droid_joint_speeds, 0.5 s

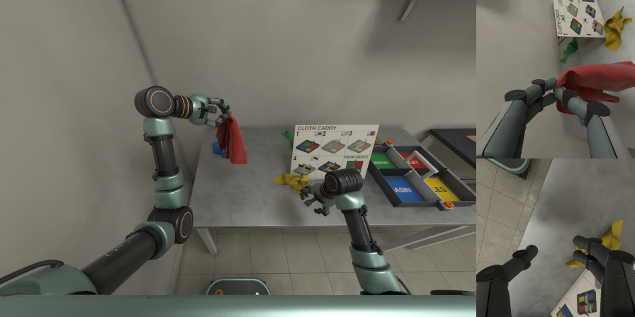R joints -1 21 121 21 -108 -19, 427 -303 932, 18 0 -98, 85 50 15, 50, tips 0 -34 145, 12 33 147, -12 33 147. L joints 37 -10 111 31 -99 -6, 615 46 1236, 58 -65 -50, -57 12 -81, 0, tips 0 6 145, 12 -6 148, -12 -6 145. Torso joints 792. Base. Head 0 49. Camera 132 -1 1551, 66 0 -75, 0 -100 0

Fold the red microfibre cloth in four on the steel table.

[0.00, 0.00, 0.00, 0.00, 0.00, 0.00, 0.61, 0.000, 0.000, 0.000, 0.000, 0.000, 0.000, 0.000, 0.000, 0.000, 0.00, 0.00, 0.00, 0.00, 0.00, 0.00, 1.00, 0.000, 0.000, 0.000, 0.000, 0.000, 0.000, 0.000, 0.000, 0.000, 0.000, 0.000, 0.000, 0.000, 0.00, 0.00]
